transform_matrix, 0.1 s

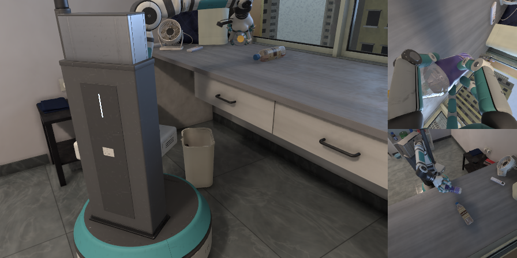R 566 -268 916, 70 22 -68, 69 -43 58, 55, tips 0 -53 146, 29 -10 147, 14 20 145, -18 24 147, -49 -15 146. Camera -900 -656 1111, 83 37 -41, 39 -92 -3
matrix: 0.165 0.691 0.704 0.566 0.873 -0.434 0.221 -0.268 0.458 0.578 -0.675 0.916; gripper: 0.055; thumb: 0.000 -0.053 0.146; index: 0.029 -0.010 0.147; middle: 0.014 0.020 0.145; ring: -0.018 0.024 0.147; little: -0.049 -0.015 0.146

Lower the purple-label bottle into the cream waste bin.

matrix: 0.071 0.744 0.665 0.558 0.881 -0.359 0.307 -0.215 0.467 0.564 -0.681 0.912; gripper: 0.040; thumb: 0.000 -0.047 0.145; index: 0.014 -0.003 0.140; middle: 0.013 0.017 0.144; ring: -0.009 0.012 0.141; little: -0.035 -0.018 0.143
